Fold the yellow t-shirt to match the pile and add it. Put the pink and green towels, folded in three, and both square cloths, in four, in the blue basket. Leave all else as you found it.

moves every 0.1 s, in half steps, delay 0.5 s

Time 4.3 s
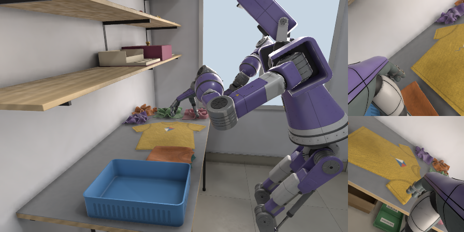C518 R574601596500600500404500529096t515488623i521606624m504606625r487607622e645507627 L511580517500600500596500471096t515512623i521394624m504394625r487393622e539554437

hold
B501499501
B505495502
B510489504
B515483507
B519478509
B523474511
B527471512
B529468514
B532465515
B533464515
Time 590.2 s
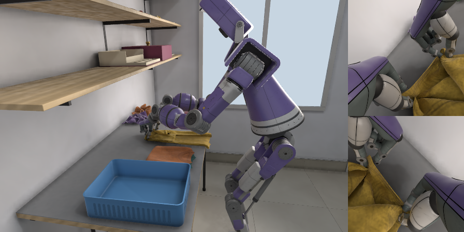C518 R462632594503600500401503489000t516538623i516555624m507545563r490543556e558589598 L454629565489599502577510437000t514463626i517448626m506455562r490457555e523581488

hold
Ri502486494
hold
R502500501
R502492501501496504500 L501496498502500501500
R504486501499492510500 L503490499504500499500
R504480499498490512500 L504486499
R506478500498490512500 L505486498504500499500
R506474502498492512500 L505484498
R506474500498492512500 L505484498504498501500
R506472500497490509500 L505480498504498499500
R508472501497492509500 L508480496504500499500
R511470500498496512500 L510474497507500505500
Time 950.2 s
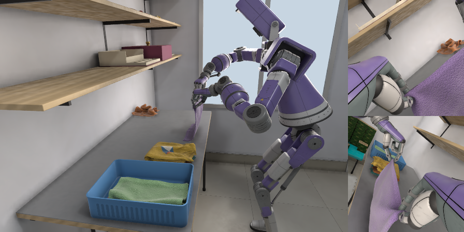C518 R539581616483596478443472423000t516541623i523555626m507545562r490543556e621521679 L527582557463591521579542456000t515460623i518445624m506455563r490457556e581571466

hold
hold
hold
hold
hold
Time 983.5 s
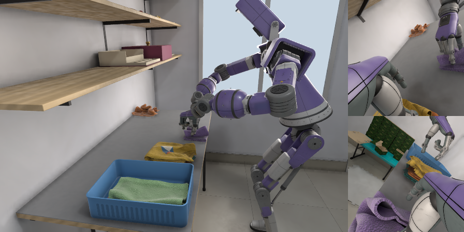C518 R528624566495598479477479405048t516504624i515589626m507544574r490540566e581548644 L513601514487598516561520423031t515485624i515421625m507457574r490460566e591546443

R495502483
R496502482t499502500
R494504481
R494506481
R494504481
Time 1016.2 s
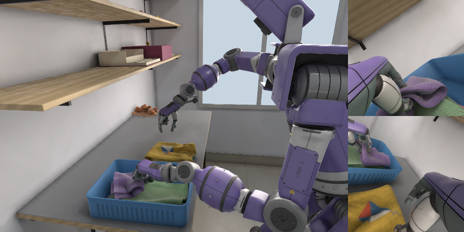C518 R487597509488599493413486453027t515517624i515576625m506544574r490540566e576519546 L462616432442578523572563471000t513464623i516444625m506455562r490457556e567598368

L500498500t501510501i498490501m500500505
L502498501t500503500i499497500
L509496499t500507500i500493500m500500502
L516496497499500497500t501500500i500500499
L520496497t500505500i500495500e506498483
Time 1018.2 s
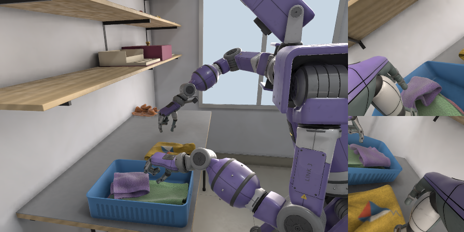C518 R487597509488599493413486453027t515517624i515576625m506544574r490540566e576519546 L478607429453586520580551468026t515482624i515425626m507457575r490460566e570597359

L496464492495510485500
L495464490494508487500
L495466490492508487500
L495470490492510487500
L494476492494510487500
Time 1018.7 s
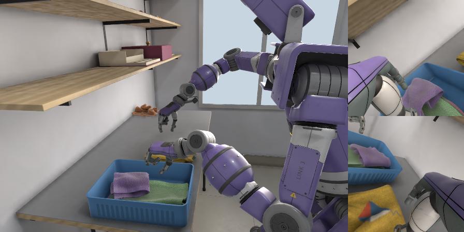C518 R487597509488599493413486453027t515517624i515576625m506544574r490540566e576519546 L479597427464592516583539460026t515482624i515425626m507457575r490460566e558594356

L496480494494508487500
L497488497
L500496500499502497500
L500500500
hold
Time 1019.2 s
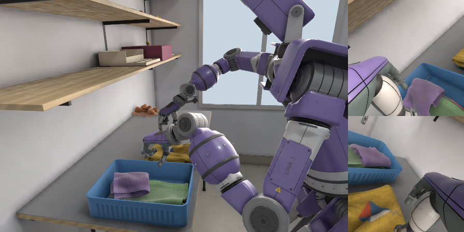C518 R487597509488599493413486453027t515517624i515576625m506544574r490540566e576519546 L478589425477597513583526451026t515482624i515425626m507457575r490460566e546588355

L500502500t500501500i500499500
L506510496503500503500
L512520491506498508500t500502500i500498500
L514526490507498511500
L514528490506498513500t500502500i500498500
L512526490506498513500
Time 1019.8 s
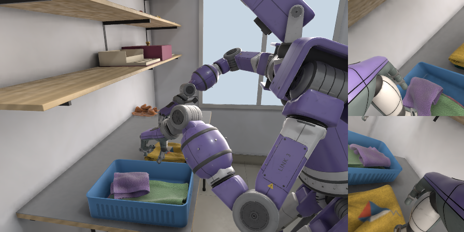C518 R487597509488599493413486453027t515517624i515576625m506544574r490540566e576519546 L478587424482598511583521448026t515482624i515425626m507457575r490460566e543587356

L512526490507498511500t500502500i500498500
L512526490507498511500
L514528490509498512500t501502500i500498500
L514528490509498512500
L512526490507498511500t500502500i500498500
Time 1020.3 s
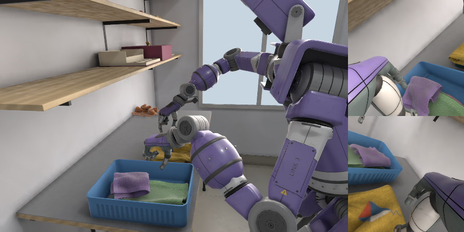C518 R487597508488599493413486453027t515517624i515576625m506544574r490540566e576519546 L481593422474595515581530451029t515484624i515423626m507457575r490460566e555590350

L512526490506498513500t500502500
L514528490506498513500t500502500i500498500
L514528490507496511500t500502500
L512526491507496511500
L508516494i500499500
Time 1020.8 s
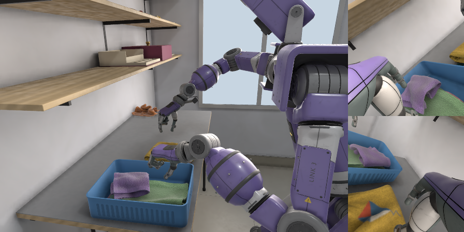C518 R487597509488599493413486453027t515517624i515576625m506544574r490540566e576519546 L484599419464591521578542454033t515486624i515420626m507457575r490460566e569592346

hold
L500500500
hold
L497502501t500502500i500498500
L491504507502496501500
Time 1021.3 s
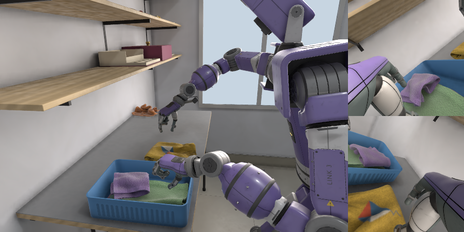C518 R487597509488599493413486453027t515517624i515576625m506544574r490540566e576519546 L487606417454585525575552459036t515489624i515418625m507457575r490460566e581593345

L484506515501490503500t500503500i500497500
L477506524501486504500t500503500i500497500
L473506527501486504500
L472508526501486504500t500503500i500497500
L469510527501486503500t500503500i500497500e487514553
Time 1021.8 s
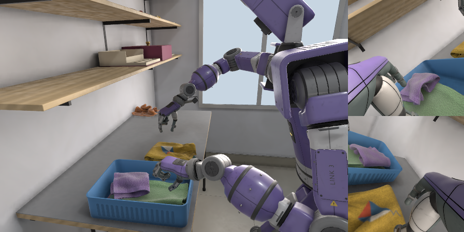C518 R487597508488599493413486453027t515517624i515576625m506544574r490540566e576519546 L486607418453585525575553460038t515490624i515416625m507457575r490460566e581593346

L466510528503488503500t500504500i500496500e479510541
L466510528502488505500e478506539
L470510525501486504500t500504500i500497500e480504539
L470510523501486504500t500504500i500497500e480502539
L474510520501486503500t500504500i500497500e482502534
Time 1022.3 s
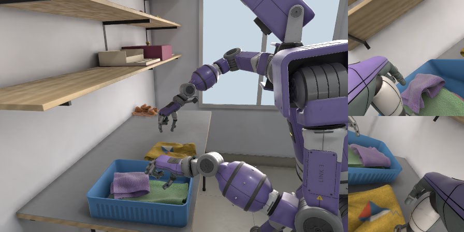C518 R487597509488599493413486453027t515517624i515576625m506544574r490540566e576519546 L479609424448583520577556470045t515494625i515412626m507457575r490460566e581598363

L475510517501488503500e482500526
L478510509501492503500e481500512
L479510505i500499500e478498501
L482510504e477498494
L482512502e477496492
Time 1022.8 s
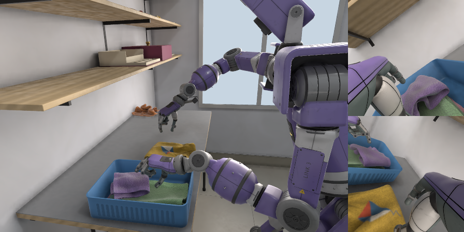C518 R487597509488599493413486453027t515517624i515576625m506544574r490540566e576519546 L470611430443581514578559481053t515500625i515407626m507457575r490460566e575600373

L482510502e477496492
L483508500e477496492
L482506502e477496494
L482504502e475496493
L480502503e473494492
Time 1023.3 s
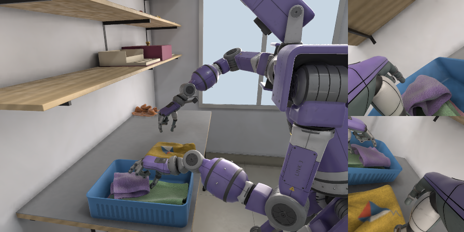C518 R487597509488599493413486453027t515517624i515576625m506544574r490540566e576519546 L464614432441580513578560484055t515501625i515406626m507457575r490460566e569599373

L480502501e475494493
L482502502e477494494
L487502502e479494493
L491500495
L496500488
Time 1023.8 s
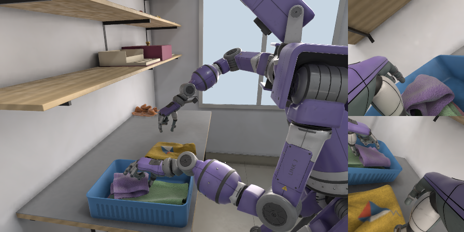C518 R487597509488599493413486453027t515517624i515576625m506544574r490540566e576519546 L460616433441580512578560484055t515501625i515406626m507457575r490460566e563598372

L500500483
L500498483
L500500483
L499500485e508502494
L499500485
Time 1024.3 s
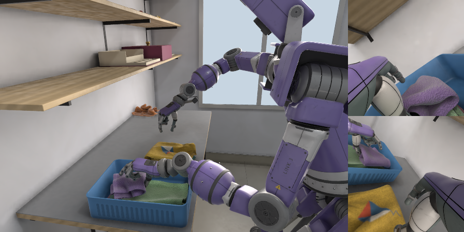C518 R487597509488599493413486453027t515517624i515576625m506544574r490540566e576519546 L456616432441580512578560484055t515501625i515406626m507457575r490460566e559597370

L499500485
L500500483
L500500483
L500500483
L500500483
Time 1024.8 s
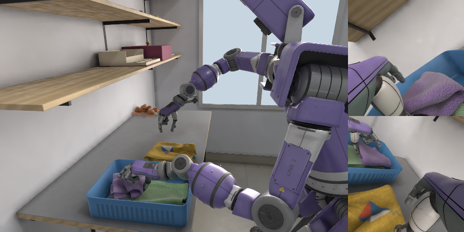C518 R487597509488599493413486453027t515517624i515576625m506544574r490540566e576519546 L456616428441580513578560484055t515501625i515406626m507457575r490460566e560597367

L499500485
L499498485
L506496489
L515496493
L522496493
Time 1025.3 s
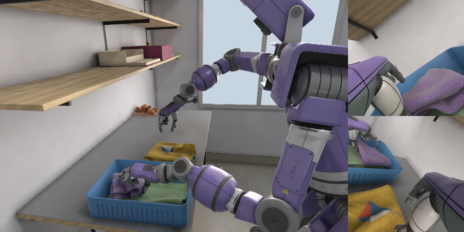C518 R487597509488599493413486453027t515517624i515576625m506544574r490540566e576519546 L456616423441580513578560484055t515501625i515406626m507457575r490460566e561596363

L524496494
L526494492
L526494492
L528492493
L527490495t500498500i500502500
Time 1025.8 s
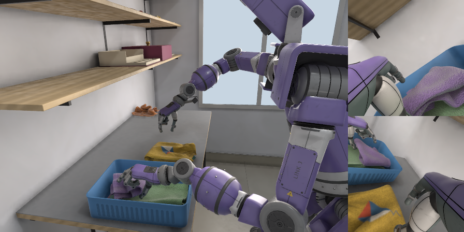C518 R487597509488599493413486453027t515517624i515576625m506544574r490540566e576519546 L459615420441580513578560484055t515501625i515406626m507457575r490460566e563596360

L527486495499506497500t500497500i500503500m500500499
L529484496496510492500t500490501i500509501m500500497r500500498
L533478497497514490500t500497500i500503500m499500500r500500501e485480448
L536472500497514490500t500497500i500503500r500500501e482478449
L535466502495514490500t500491500i501509500m500500499r500500499e481478457
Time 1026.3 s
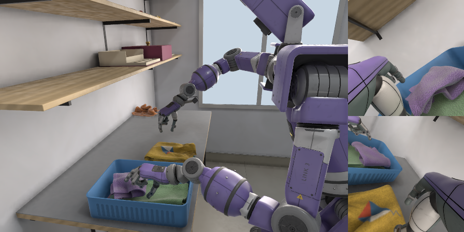C518 R487597509488599493413486453027t515517624i515576625m506544574r490540566e576519546 L466613418441580513578560484054t515500625i515406626m507457575r490460566e569597357

L537464505495514490500t500499500i500502500m500500501r500500501e483478464
L537464505497514490500t500498499i500502499r500500501e482480468
L535464504497514490500t500498499i500503499m500500501r500500501e478480471
L532466505497514490500t501489499i501512499m500500497r500500497e475480474
L530468506497512490500t500498500i500503500m501500500r500500499
